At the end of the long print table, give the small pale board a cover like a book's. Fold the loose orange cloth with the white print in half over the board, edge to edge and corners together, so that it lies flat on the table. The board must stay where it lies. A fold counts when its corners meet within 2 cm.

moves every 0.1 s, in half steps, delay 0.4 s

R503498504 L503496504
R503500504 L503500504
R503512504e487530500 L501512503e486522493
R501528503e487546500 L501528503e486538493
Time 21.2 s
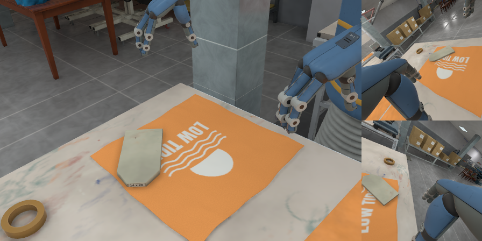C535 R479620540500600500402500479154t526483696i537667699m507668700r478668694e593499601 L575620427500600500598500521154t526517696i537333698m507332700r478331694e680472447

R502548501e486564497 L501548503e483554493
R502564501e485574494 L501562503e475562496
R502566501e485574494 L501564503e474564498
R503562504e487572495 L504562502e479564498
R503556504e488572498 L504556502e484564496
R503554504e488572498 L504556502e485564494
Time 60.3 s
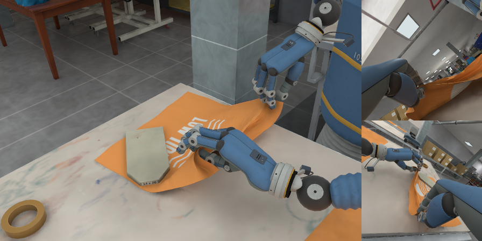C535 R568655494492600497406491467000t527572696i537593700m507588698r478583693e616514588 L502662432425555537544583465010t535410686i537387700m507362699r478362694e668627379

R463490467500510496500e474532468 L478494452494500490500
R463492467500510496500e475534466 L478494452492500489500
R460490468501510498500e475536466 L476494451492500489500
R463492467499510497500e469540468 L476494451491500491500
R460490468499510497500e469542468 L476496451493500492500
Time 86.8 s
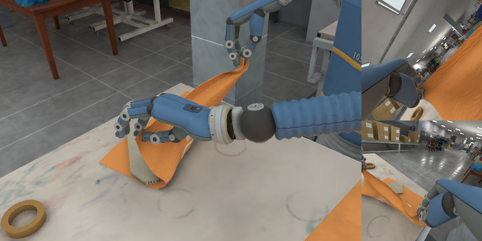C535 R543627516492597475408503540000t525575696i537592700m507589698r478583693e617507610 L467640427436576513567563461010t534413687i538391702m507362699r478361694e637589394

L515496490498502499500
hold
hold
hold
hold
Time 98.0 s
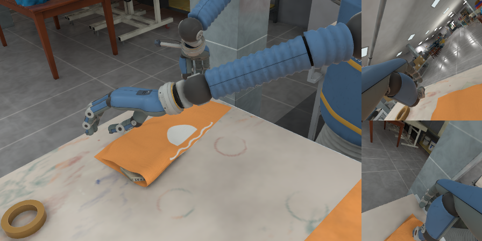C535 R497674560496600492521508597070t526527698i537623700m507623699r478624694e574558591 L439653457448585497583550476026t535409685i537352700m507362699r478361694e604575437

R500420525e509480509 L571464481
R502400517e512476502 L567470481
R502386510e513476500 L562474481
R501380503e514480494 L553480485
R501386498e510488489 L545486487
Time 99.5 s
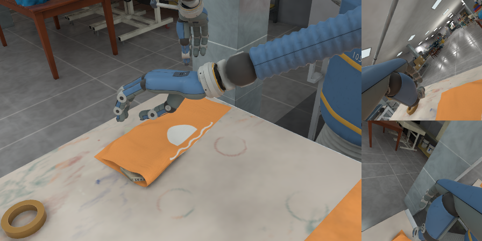C535 R497642568496600493521508597070t526527698i537623700m507623699r478624694e581543598 L465637449449586498584549475026t535409685i537352700m507362699r478361694e626553419

R493558401500472500500
R491564389502468501500
R492566385500468500500e487586408
R493568393499470502500 L504496502
R496580421497478501500
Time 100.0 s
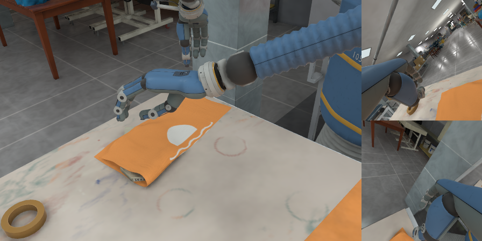C535 R497644564497600492518509598070t526527698i537623700m507623699r478624694e580544597 L465637449449586498584549475026t535409685i537352700m507362699r478361694e626553419

R499588454498486504500
R501578485 L503496504
R501556503
R501534507
R502524510
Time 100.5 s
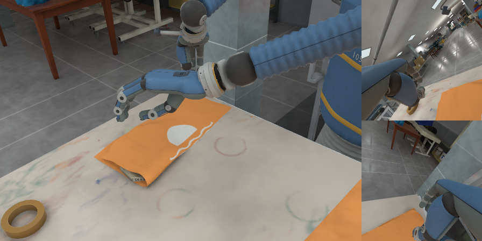C535 R495656545500600493500507600070t526527698i537623700m507623699r478624694e579557581 L465637449449586498584549475026t535409685i537352700m507362699r478361694e626553419

R503522508
R502522510
R502522510
R502520510
R503514508
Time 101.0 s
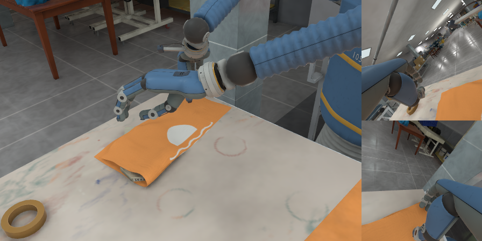C535 R494669541499600492495508600070t526527698i537623700m507623699r478624694e577562580 L465637449449586498584549475026t535409685i537352700m507362699r478361694e626553419

hold
hold
hold
hold
hold
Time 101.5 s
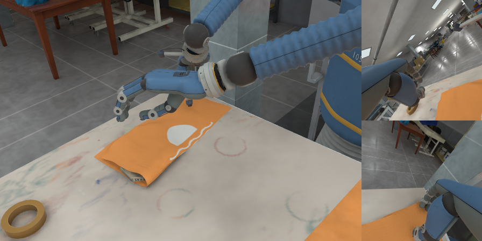C535 R494674542499600492495508600070t526527698i537623700m507623699r478624694e576563581 L465637449449586498584549475026t535409685i537352700m507362699r478361694e626553419

hold
R501496512 L521494491500496500500t492560513i500520500m500510500r500510500
R500494521 L541492478500494500500t492575513i500512500m500502500r500502500
R501482528 L560490468500490500500t494565508i500505499m500498500r500498500e535492468
R502464530 L566490465500490500500t498532500
R504436531e506476514 L568490466500490500500
R504412536e510466516 L566492465499490497500
R507400533e513460518 L566492465499490497500
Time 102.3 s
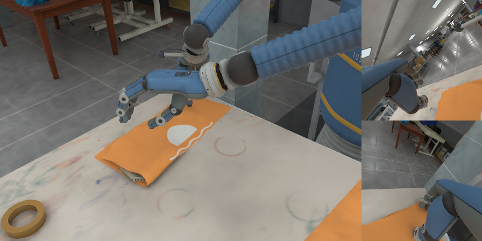C535 R494674543499600492495508600070t526527698i537623700m507623699r478624694e576563582 L467637448449586497584549477063t528456698i537366700m507368700r478367694e627552418

R511394531e515460519 L568492466499490497500t500501500
R515398528e514464516 L569492464499488497500
R515400528e515466515 L569494464499488497500
R515400528e515468515 L567494463499488497500
R515402528e515470515 L566494465500490496500
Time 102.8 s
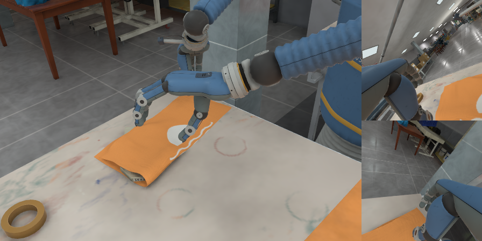C535 R494665549498600492495508600070t526527698i537623700m507623699r478624694e578554587 L478636442449585494585550482099t526487698i537362699m507363699r478362694e638549409

R515400528e515472515 L566492465500490496500
R514406525e514476512 L563492465499490497500
R512430520 L549492476
hold
hold
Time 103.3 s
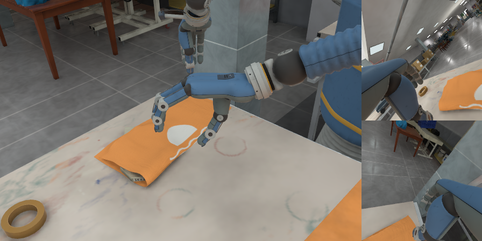C535 R497644554498600492495508600070t526527698i537623700m507623699r478624694e583543592 L492635433449585489586550489100t526488698i537362699m507362699r478362694e649546404

hold
hold
hold
hold
L504496502
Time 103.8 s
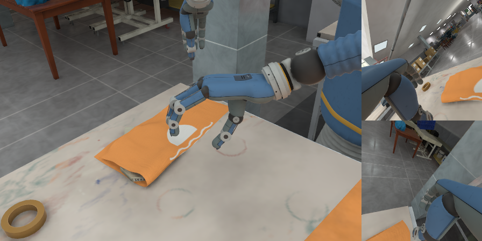C535 R498632557498600492495508600070t526527698i537623700m507623699r478624694e586537595 L500634429450586487587549493100t526488698i537362699m507362699r478362694e656544401

R504496502
R504496502
hold
hold
hold
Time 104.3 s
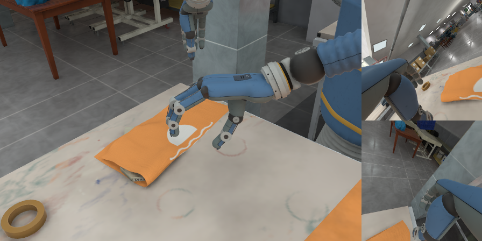C535 R498632557499600492495508600070t526527698i537623700m507623699r478624694e587537595 L500634429451586487587549493100t526488698i537362699m507362699r478362694e656543401

hold
hold
hold
hold
hold
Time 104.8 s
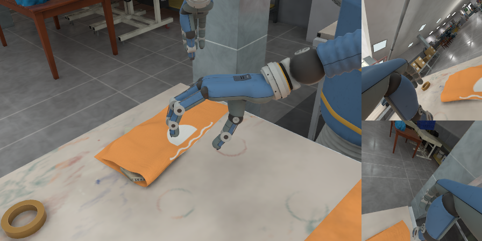C535 R499632557499600492495508600070t526527698i537623700m507623699r478624694e587537595 L500634429451586487587549493100t526488698i537362699m507362699r478362694e656543401

hold
hold
hold
hold
hold
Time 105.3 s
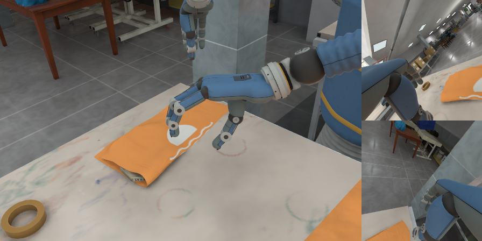C535 R499632557499600492495508600070t526527698i537623700m507623699r478624694e587537595 L500634429451586487587549493100t526488698i537362699m507362699r478362694e656543401

done
